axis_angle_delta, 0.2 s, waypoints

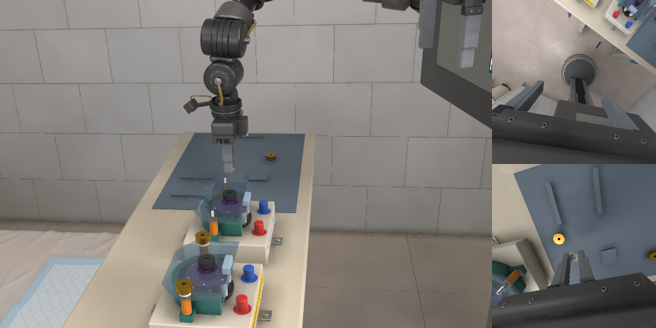R 536 -251 73, 0 0 -100, -32 -95 0, 16. L 256 142 403, 0 0 -100, 0 -100 0, 110. Base. Camera 684 932 623, -14 -90 -42, -98 18 -4

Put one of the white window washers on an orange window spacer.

right position: 1.0 4.6 2.9; rotation: 0.08 0.34 0.94 0.1; gripper: 0.0
left position: 0.0 0.0 0.0
base: 0.0 0.0 0.0
